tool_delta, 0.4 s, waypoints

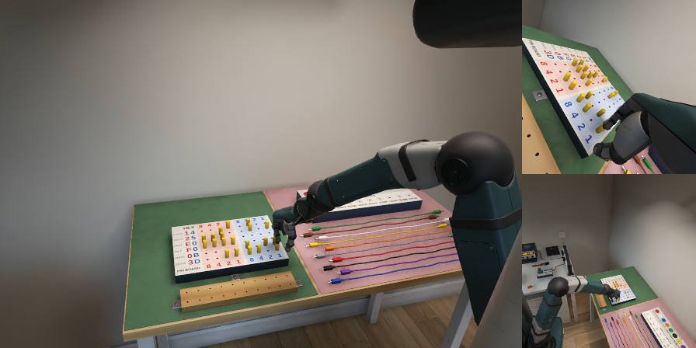R 78 625 814, -1 100 2, -54 -2 84, 17, tips 15 23 124, 15 66 124, 7 44 74. Camera 692, 1 45 89, 100 -3 0

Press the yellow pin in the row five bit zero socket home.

R507489467502500498519t500490500i500516501m500500500
